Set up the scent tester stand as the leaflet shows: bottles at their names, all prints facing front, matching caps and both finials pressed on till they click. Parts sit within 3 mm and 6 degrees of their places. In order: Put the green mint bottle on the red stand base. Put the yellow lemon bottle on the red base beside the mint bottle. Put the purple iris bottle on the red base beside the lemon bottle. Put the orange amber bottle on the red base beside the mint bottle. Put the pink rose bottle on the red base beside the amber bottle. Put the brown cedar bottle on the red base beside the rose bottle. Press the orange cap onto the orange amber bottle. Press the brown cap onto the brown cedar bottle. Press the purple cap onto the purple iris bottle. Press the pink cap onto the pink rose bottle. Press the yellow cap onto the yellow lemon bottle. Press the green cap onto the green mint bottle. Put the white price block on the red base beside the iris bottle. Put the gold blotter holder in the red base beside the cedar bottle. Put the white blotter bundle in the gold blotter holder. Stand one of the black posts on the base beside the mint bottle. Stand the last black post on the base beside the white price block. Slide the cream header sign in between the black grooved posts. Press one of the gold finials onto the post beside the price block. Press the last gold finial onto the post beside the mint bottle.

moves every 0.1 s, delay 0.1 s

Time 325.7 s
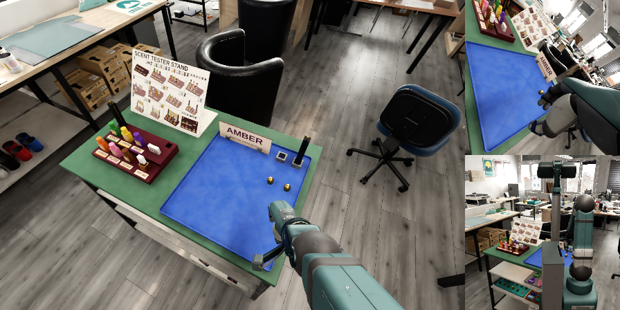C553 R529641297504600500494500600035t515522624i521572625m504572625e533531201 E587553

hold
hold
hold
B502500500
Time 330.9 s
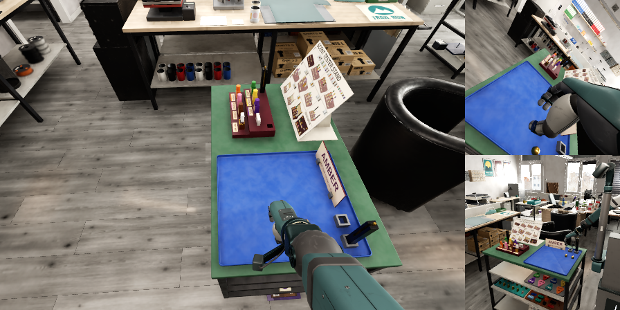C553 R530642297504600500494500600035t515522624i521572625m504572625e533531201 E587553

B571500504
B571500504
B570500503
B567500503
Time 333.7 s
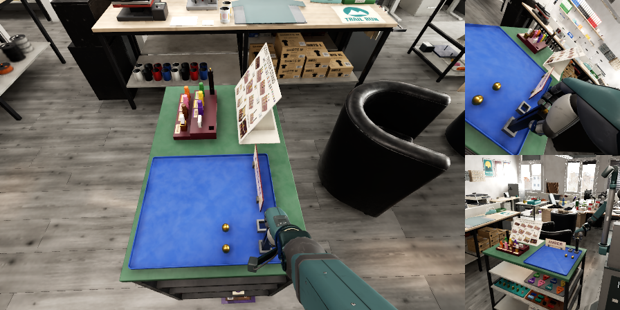C553 R528653298501600500497500600024t515527624i521567625m504566626e533534212 E587553

Rt500504499i500499499m500500499
Rt501511497i500496498m500498498
Rt501516495i499491497m500495498
R500492500
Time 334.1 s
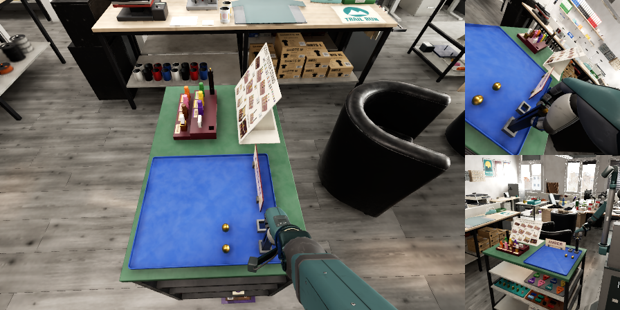C553 R528653298501600500497500600020t515530624i521565625m504565625e533534212 E587553

R500480500t501515495i499490497m501494498
R499469506
R498462517t501514496
R498462530499500500500
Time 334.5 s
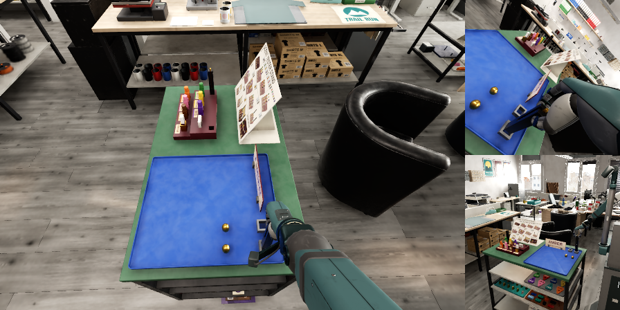C553 R527642301501600501497499600019t515531624i520565625m505565625e533532206 E587553

R497464539
R496468544500499500500
R495472547
R496479549
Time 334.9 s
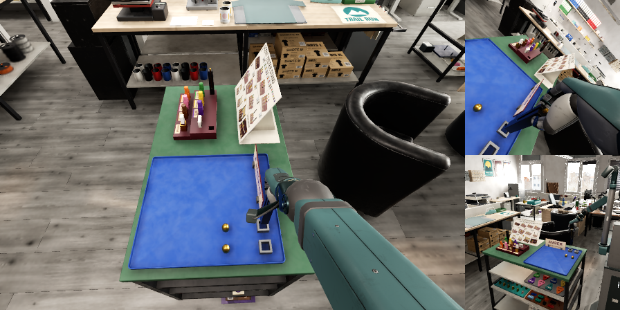C553 R526629319501600500496500600019t515531624i520565625m505565625e532534213 E587553

R496487552
R496494547501499500500
R496498538
R497499523
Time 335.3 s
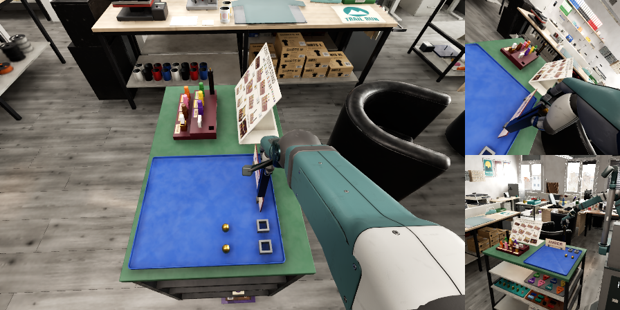C553 R524625336501600499495501600019t515531624i520564625m505565625e532538224 E587553

R499500510
hold
hold
hold
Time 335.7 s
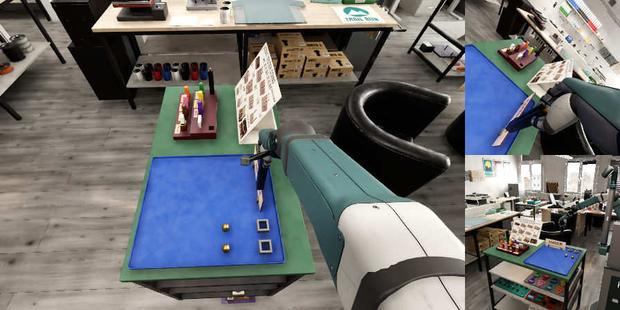C553 R524626341501600500495500600019t515531624i520564625m505565625e532541229 E587553

B498500500
B491500500
B481500499
B471500499
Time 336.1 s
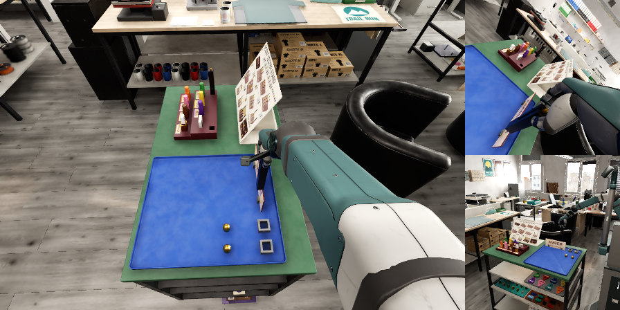C553 R524626340501600500495500600019t515531624i520564625m505565625e532541229 E587553

B462500500
B453500500
B446500499
B439500498
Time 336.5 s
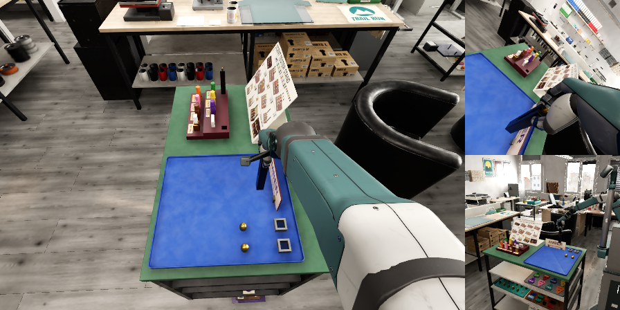C553 R524626340501600500495500600019t515531624i520564625m505565625e534541229 E587553

B434500498
B430500498
B429500498
B428500498
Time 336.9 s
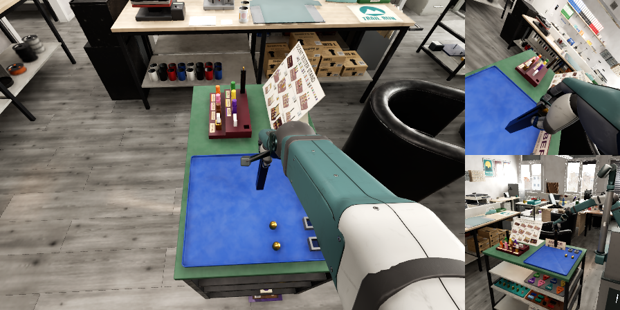C553 R524626340501600500495500600019t515531624i520564625m505565625e535541229 E587553

B429500498
B431500498
B435500498
B440500498
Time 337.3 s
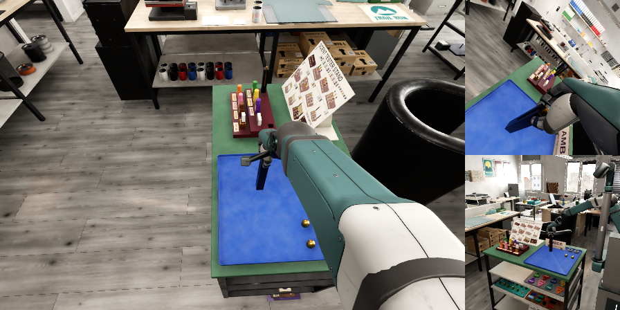C553 R524626340501600500495500600019t515531624i520564625m505565625e532541229 E587553

B447500498
B454500498
B463500499
B472500499
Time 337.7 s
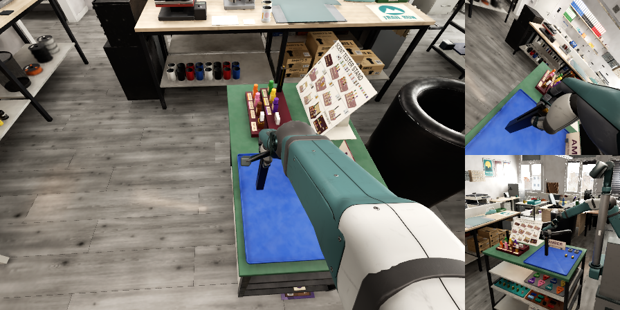C553 R524626340501600500495500600019t515531624i520564625m505565625e534541229 E587553

B483500499
B492500499
B497500497
B496500491
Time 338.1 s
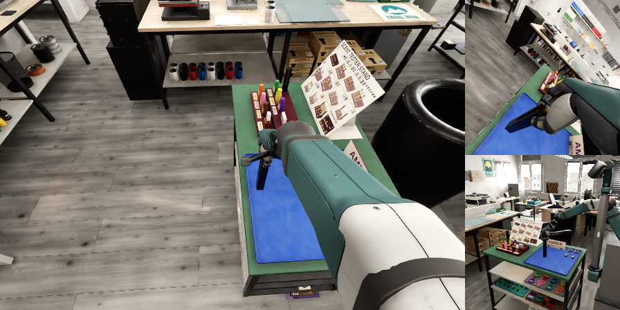C553 R524626340501600500495500600019t515531624i520564625m505565625e532541229 E587553

B491500483
B486500476
R500499499 B482501469
B479501462
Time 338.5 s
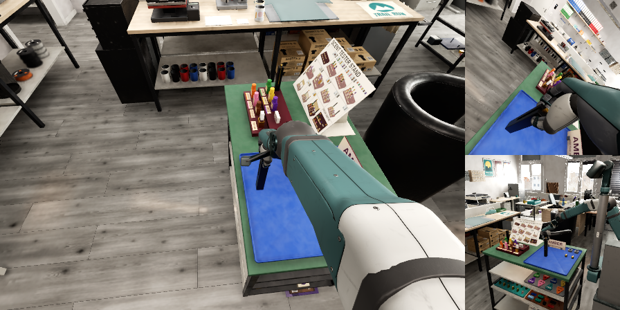C553 R524626340501600500495500600019t515531624i520564625m505565625e532541229 E587553

B475501455
B471501450
R500499500 B467502444
B465502438
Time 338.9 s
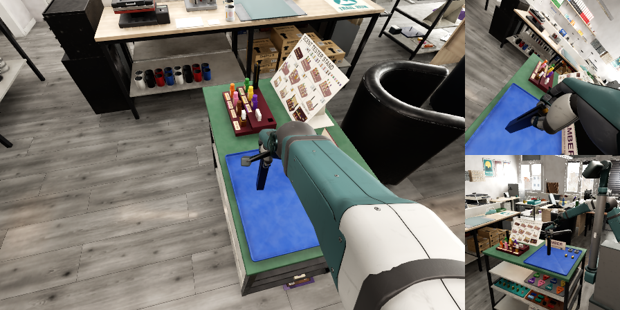C553 R524625340501600500495500600019t515531624i520564625m505565625e532541229 E587553

R501500500 B462503434
B460503430
B457503426
B455503423
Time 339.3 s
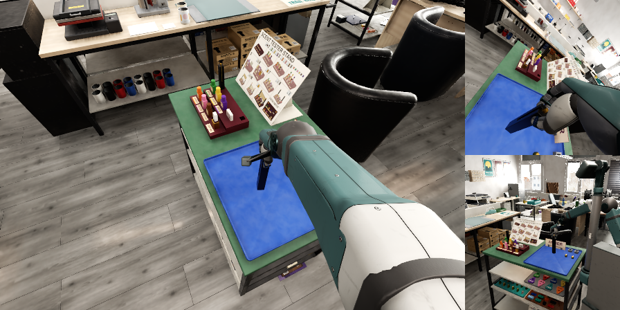C553 R524626340501600500495500600019t515531624i520564625m505565625e532541229 E587553

R501499500 B453504419
B452504416
B450504414
R500500500500500500500 B450504414
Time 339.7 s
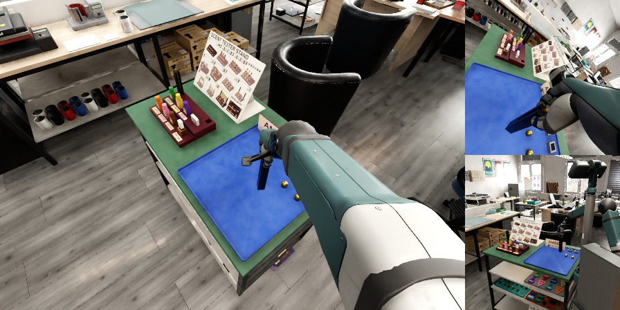C553 R524625340501600500495500600019t515531624i520564625m505565625e533541230 E587553

B450504412
B450505412
B449505413
B450504415
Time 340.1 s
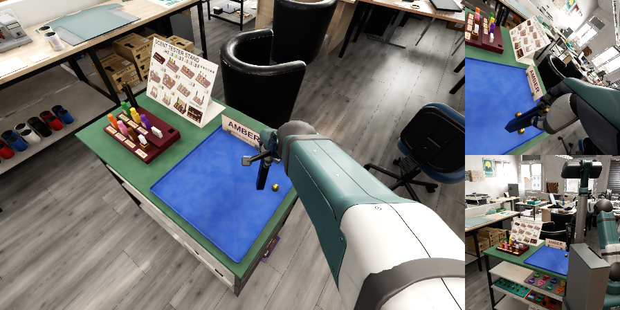C553 R525625340501600500495500600019t515531624i520564625m505565625e533541230 E587553

B451504417
B453504418
B455504421
B456504424
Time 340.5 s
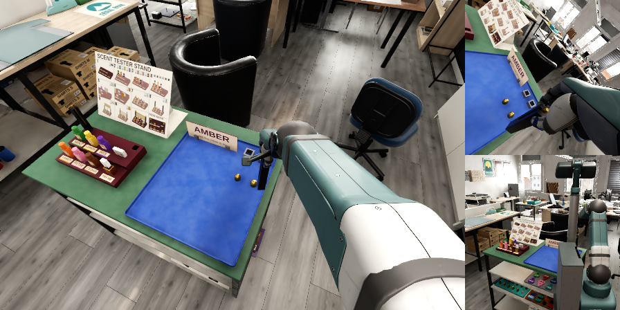C553 R525625340501600500495500600019t515531624i520564625m505565625e533541230 E587553

B458504428
B461503434
Rt500515496i501491498m499494498 B464503439
B467503443
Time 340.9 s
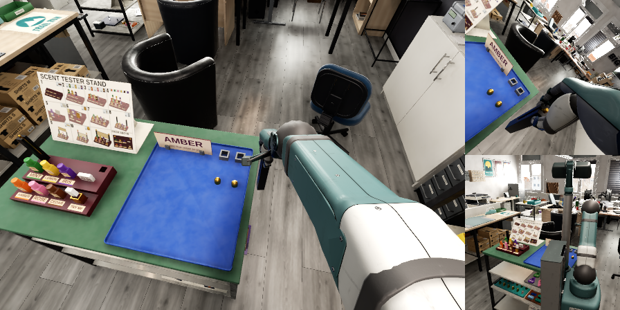C553 R525625340501600500495500600019t515531624i520564625m505565625e533541230 E587553

B470502449
R500499500 B474502457
B477502463
B481502468
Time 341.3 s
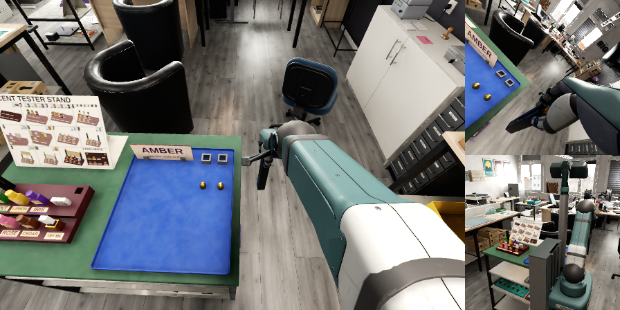C553 R525625340501600500495500600019t515531624i522564625m503565625e532541230 E587553

R500500499 B485501476
B489501483
R499500500 B493501488
hold
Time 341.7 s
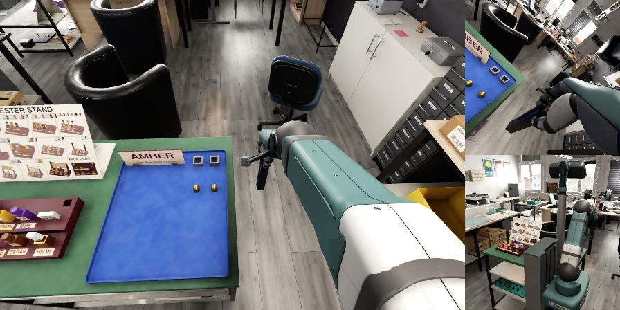C553 R524625340501600500495500600019t515531624i522564625m503565625e532541229 E587553

hold
hold
hold
Rt502515495
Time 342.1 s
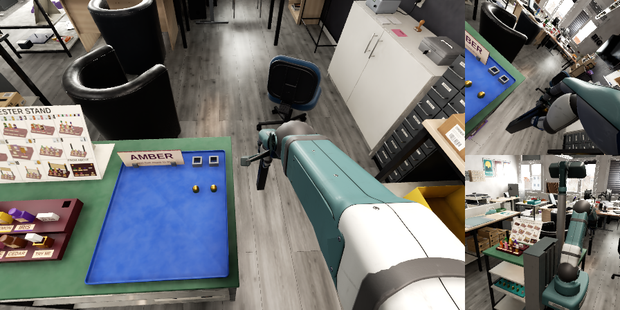C553 R524626340501600500495500600019t515531624i522564625m503565625e531541229 E587553

hold
hold
hold
hold
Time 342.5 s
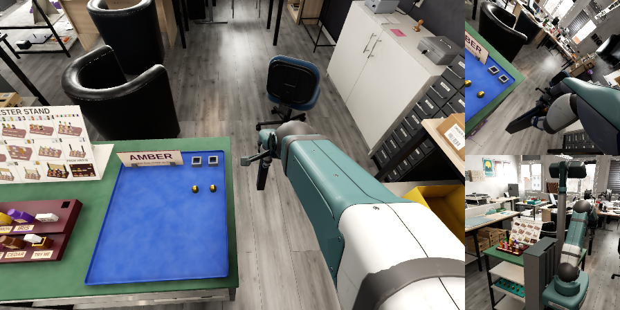C553 R524626340501600500495500600019t515531624i522564625m503565625e532541229 E587553

B500500500
B497500500
B491500500
B484500501
B477500504
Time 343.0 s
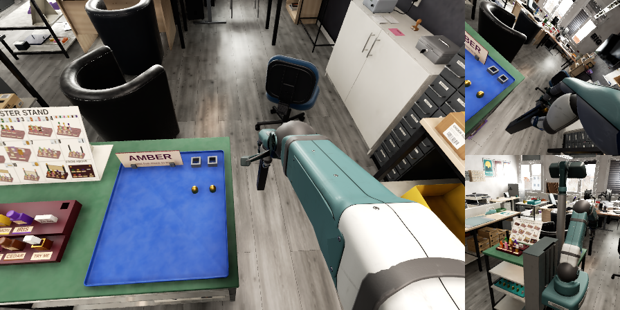C553 R524626340501600500495500600019t515531624i522564625m503565625e530541229 E587553

B471500506
B464499508
B458499508
B452499506
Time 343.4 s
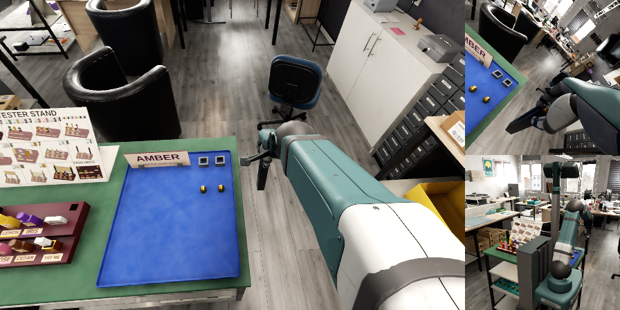C553 R524626340501600500495500600019t515531624i522564625m503565625e531541229 E587553

B447499505
B441498505
B437498504
B433498501
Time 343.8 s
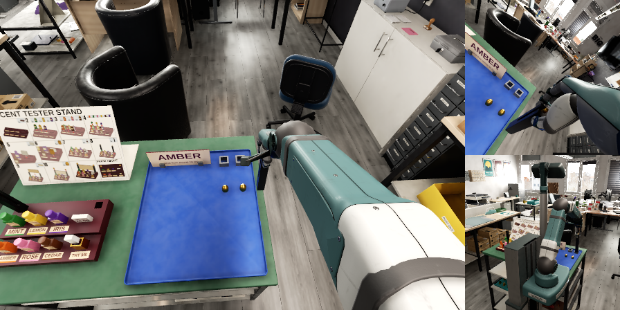C553 R524626340501600500495500600019t515531624i522564625m503565625e531541229 E587553

B430499499
B428499498
B426499498
B424499498
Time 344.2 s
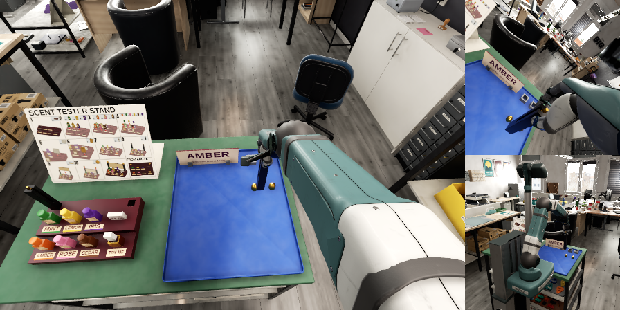C553 R524626340501600500495500600019t515531624i522564625m503565625e532541229 E587553

B424499497
B424499497
B425499497
B426499496
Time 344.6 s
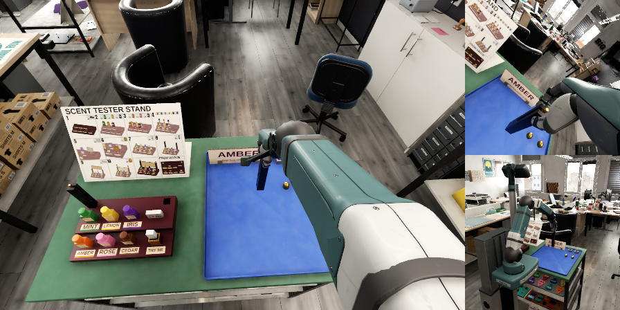C553 R524626340501600500495500600019t515531624i522564625m503565625e532541229 E587553

B428500496
B430500496
B434500498
B438499499
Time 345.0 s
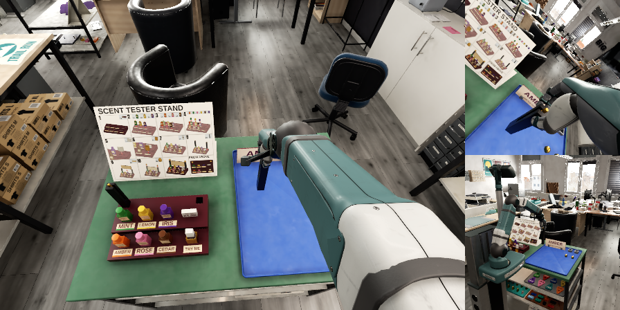C553 R524626340501600500495500600019t515531624i522564625m503565625e532541229 E587553

B442500498
Ri499490497m501494498 B447500497
B453500498
B458499500
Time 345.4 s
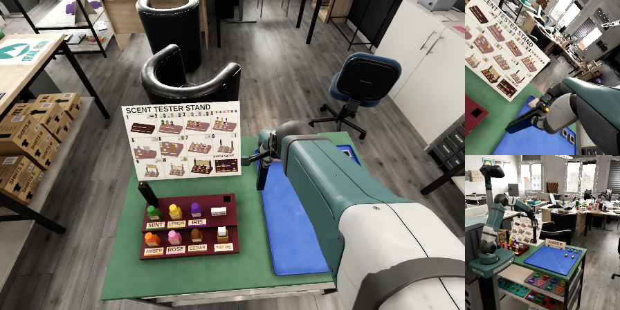C553 R524626340501600500495500600019t515531624i522564625m504565625e530541229 E587553

B464500499
B471500498
B478500499
B485500501
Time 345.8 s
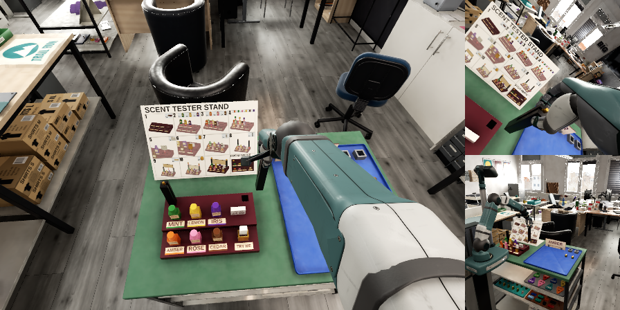C553 R524626340501600500495500600019t515531624i522564625m504565625e532541229 E587553

B492500500
hold
hold
hold
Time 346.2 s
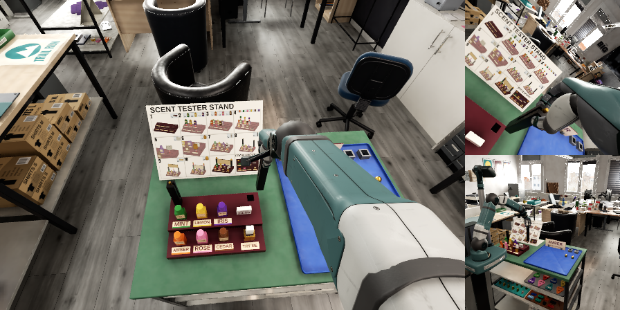C553 R524626340501600500495500600019t515531624i522564625m504565625e532541229 E587553

hold
R493511498501499500500 B500500500
R487523496501498501500
R483530495501498501500
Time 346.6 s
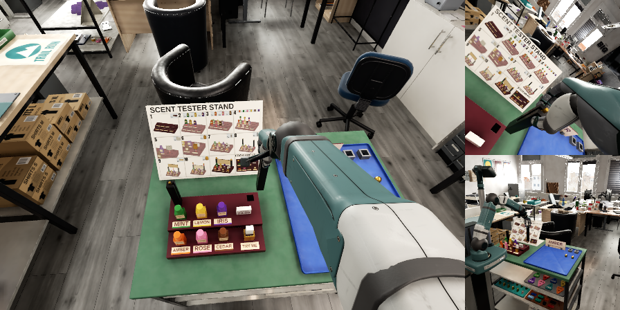C553 R523627340501600501495499600019t515531624i522564625m504565625e531541230 E587553

R484528495501498501500
R490522497
R496516498
R499510499
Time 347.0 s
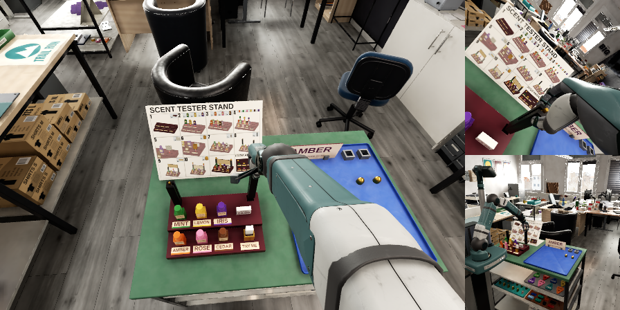C553 R517639339500600502492498600019t515531624i522564625m504565625e529543233 E587553

R500507500
Rt503515496
R500501500
hold
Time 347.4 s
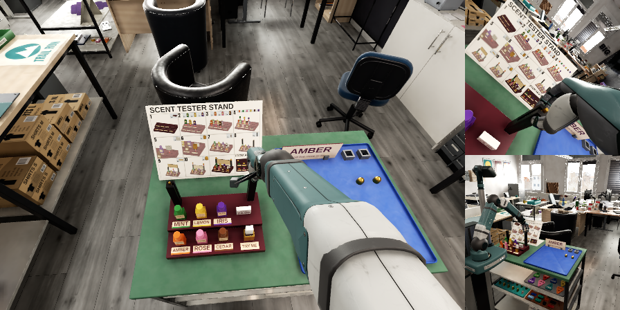C553 R517642339500600502492498600019t516531624i522564625m504565625e529544234 E587553

hold
R500501499
R500503499
R500505499
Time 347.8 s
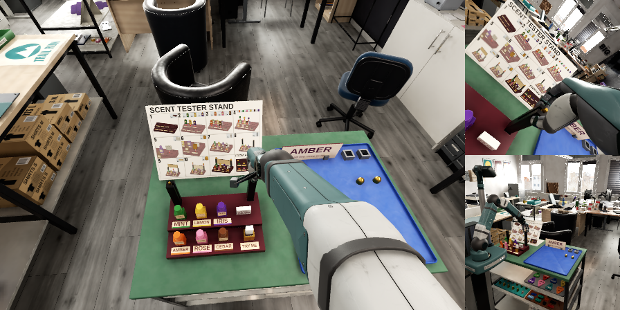C553 R517642339500600502492498600019t517531624i522564625m504564625e529544234 E587553

R500505499
R500505500
R500505500
R500506500t500515495
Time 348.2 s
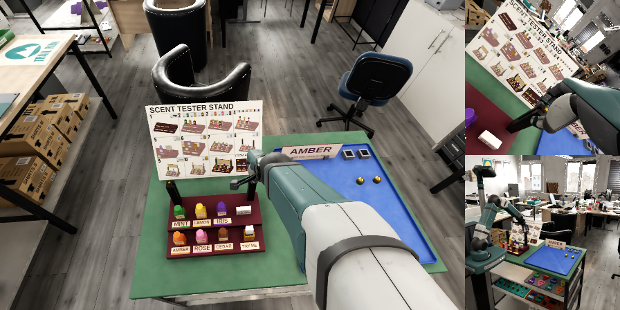C553 R517644338500600502492498600019t517531624i522564625m504564625e529544235 E587553

R500506500
R500505500
R499505499
R499505499
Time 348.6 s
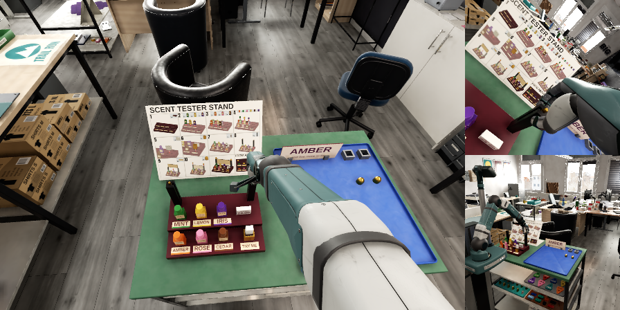C553 R517647339500600502492498600019t516531624i522564625m504565625e529545236 E587553

R500506500
R500506500
R500505500
R500505499
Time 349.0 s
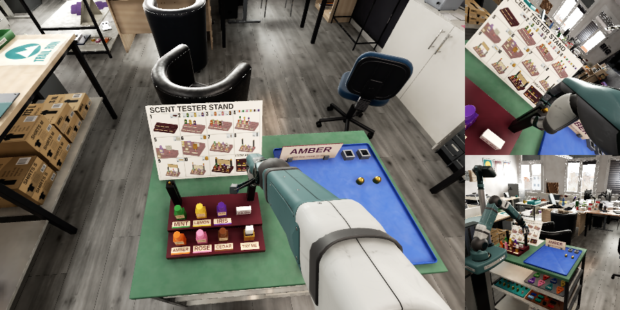C553 R517650339500600502492498600019t516531624i522564625m504565625e529546238 E587553

R500505499
R500505500
R500503500
hold
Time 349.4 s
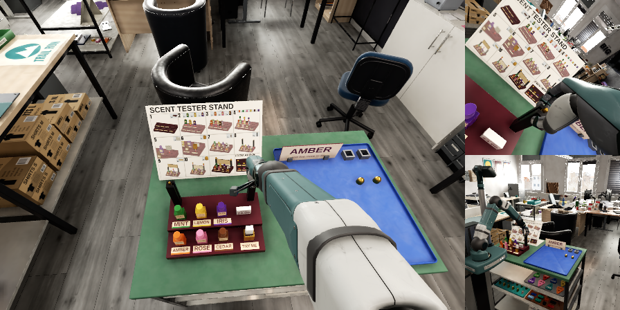C553 R517652339500600502492498600019t516531624i522564625m504565625e529547239 E587553

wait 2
Rt500508498i499495499m500497499
R500500500t500499500i500499500m500499500
Rt500498500i500502500m500502500
R500497500t500496500i500504500m500504500
R500484499t500493500i500508500m500508500
R501471503i500506500m500506500
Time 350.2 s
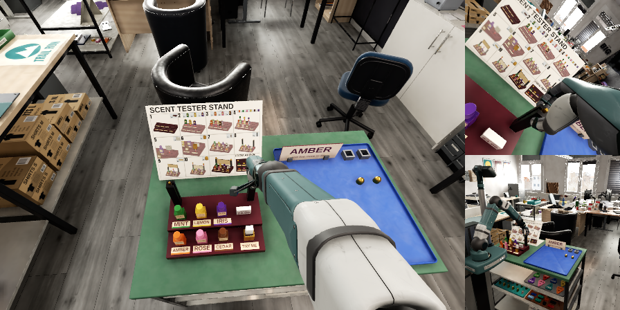C553 R517651338500600502492498600026t515527624i521568625m504568625e529546237 E587553

R505471519500501500500
R510479535499502500500
R511490540498502500500
R509496534499502500500
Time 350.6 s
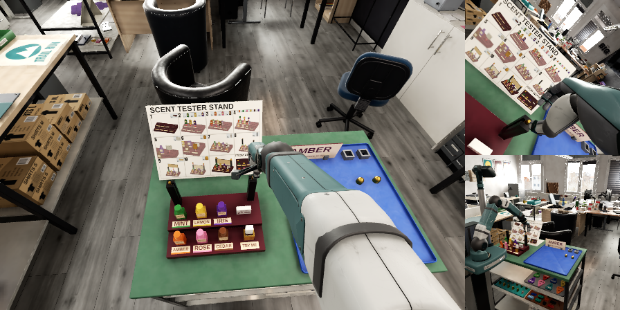C553 R519641348500600501494499600036t515522624i521573625m504573625e530549242 E587553

R506498519
hold
hold
hold
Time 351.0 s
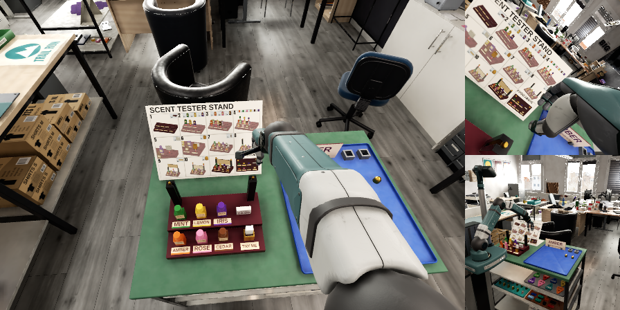C553 R521640355500600500495500600036t515522624i521573625m504573625e530552245 E587553

hold
B506500500
B518500501
B531500502
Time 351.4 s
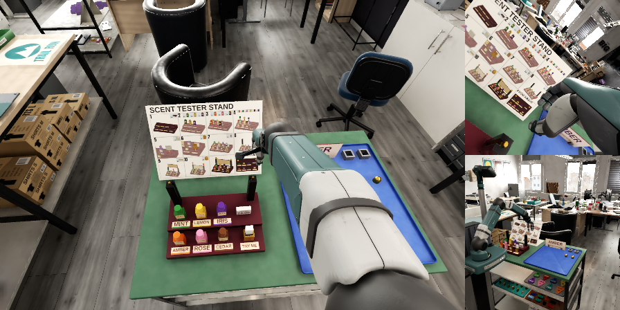C553 R522640355500600500495500600036t515522624i521573625m504573625e533552245 E587553

B543500503
B552500504
B560500505
B565501505
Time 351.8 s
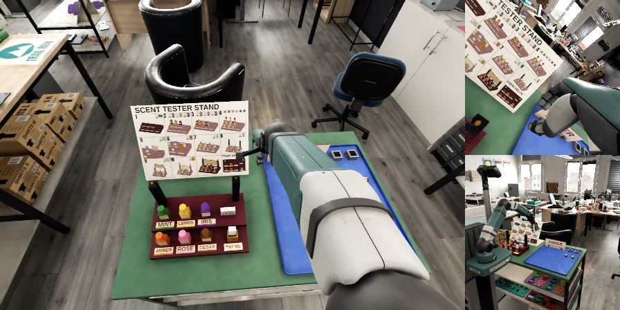C553 R522640355500600500495500600036t515522624i521573625m504573625e534552245 E587553

B568501505
B567500504
B563500503
B557500504
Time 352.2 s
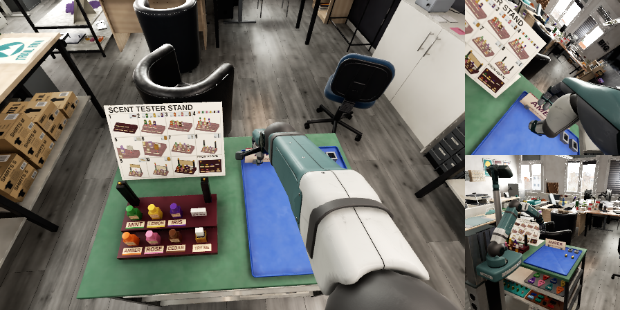C553 R521640355500600500495500600036t515522624i521573625m504573625e530552245 E587553

B548500504
B537500502
B525500502
B512500501
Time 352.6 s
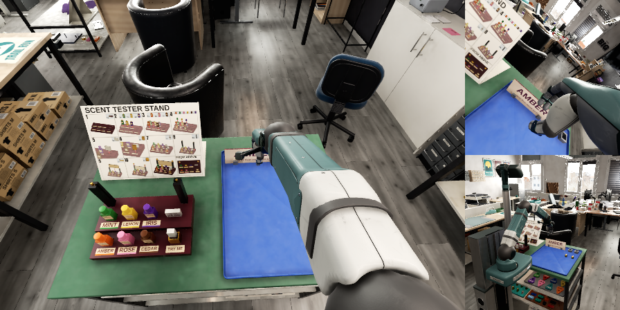C553 R521640355500600500495500600036t515522624i521573625m504573625e530552245 E587553

hold
hold
hold
hold
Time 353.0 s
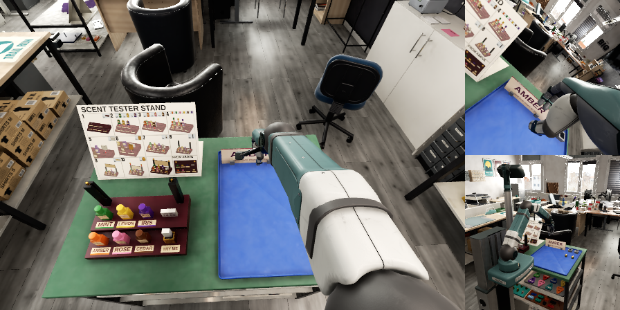C553 R521640355500600500495500600036t515522624i521573625m504573625e531552245 E587553

R500506509t500505500i500490500m500495500
R498513518
R499520528t500505500i500494500m500495500
R499523533t500504500i500497500m500495500
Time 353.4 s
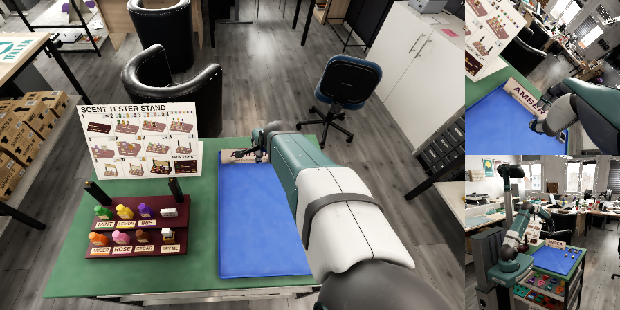C553 R521642359500600500495500600027t516525624i521565626m504569625e530555249 E587553

R499524535t500504500m500495500
R499524535t499504500m500496500
R498524535t500502499i500497499m500499499
R498524534t500506498i499495498m500498499
